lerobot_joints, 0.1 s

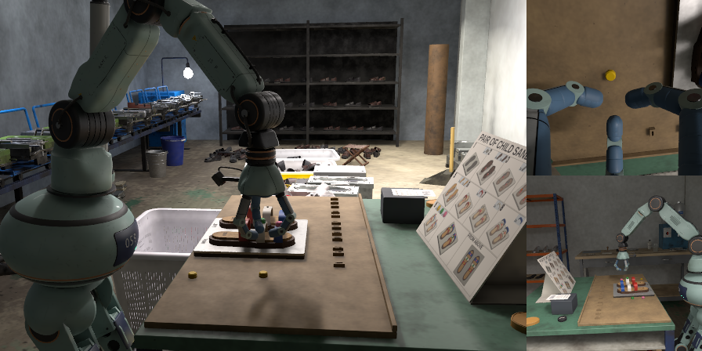R joints 27 33 98 4 44 -80, 461 -232 957, 0 1 -100, 63 77 1, 27, tips 0 -22 133, 18 11 132, -19 11 133. Torso joints 309. Base. Camera 593 -1249 1299, -12 97 -21, 99 12 -1
{"j1.pos": 26.6, "j2.pos": 33.1, "j3.pos": 98.0, "j4.pos": 4.0, "j5.pos": 44.2, "j6.pos": -80.1, "grip.pos": 19, "thumb_x.pos": 0.0, "thumb_y.pos": -21.7, "thumb_z.pos": 132.9, "index_x.pos": 18.1, "index_y.pos": 10.8, "index_z.pos": 132.4, "middle_x.pos": -18.6, "middle_y.pos": 11.2, "middle_z.pos": 132.5, "t1.pos": 308.8, "forward.pos": 0.0, "left.pos": 0.0, "turn_left.pos": 0.0}

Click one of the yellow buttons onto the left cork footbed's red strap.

{"j1.pos": 26.9, "j2.pos": 36.3, "j3.pos": 97.8, "j4.pos": 3.9, "j5.pos": 40.8, "j6.pos": -80.3, "grip.pos": 19, "thumb_x.pos": 0.0, "thumb_y.pos": -21.6, "thumb_z.pos": 132.3, "index_x.pos": 18.7, "index_y.pos": 10.6, "index_z.pos": 132.4, "middle_x.pos": -18.7, "middle_y.pos": 11.4, "middle_z.pos": 132.5, "t1.pos": 308.7, "forward.pos": 0.0, "left.pos": -0.1, "turn_left.pos": 0.0}
